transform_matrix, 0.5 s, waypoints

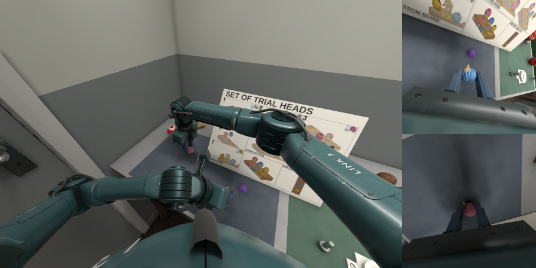R 527 69 32, 4 -4 -100, 85 -52 5, 28. L 305 -73 62, 28 -62 -74, -56 -73 39, 31. Base. Camera 113 2 473, 75 2 -66, 2 -100 0
right matrix: 0.521 0.853 0.036 0.527 0.854 -0.519 -0.040 0.069 -0.015 0.052 -0.999 0.032; gripper: 0.028
left matrix: 0.780 -0.561 0.278 0.305 -0.304 -0.727 -0.615 -0.073 0.547 0.395 -0.738 0.062; gripper: 0.031
base: 0.000 0.000 0.000

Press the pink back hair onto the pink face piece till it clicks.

right matrix: 0.520 0.853 0.036 0.526 0.854 -0.519 -0.041 0.069 -0.016 0.052 -0.999 0.023; gripper: 0.020
left gripper: 0.028
